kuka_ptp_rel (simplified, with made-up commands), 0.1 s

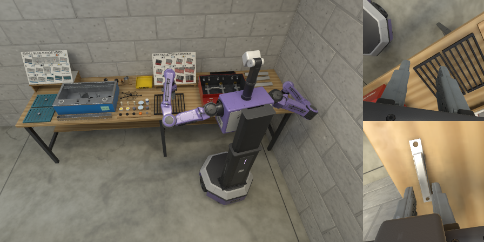R joints 117 128 55 118 -77 -105 -39, 267 -542 53, 0 0 -100, 93 -37 0, 26. L joints 128 100 81 118 -7 -164 40, 340 460 316, 0 0 -100, 82 57 0, 40. Torso joints 693. Base. Camera -873 691 1445, 63 -16 -76, -26 -97 0

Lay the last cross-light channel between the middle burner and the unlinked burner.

R: PTP_REL {A1 0.60, A2 0.03, A3 -1.40, A4 -0.66, A5 -1.17, A6 1.09, A7 -0.63}
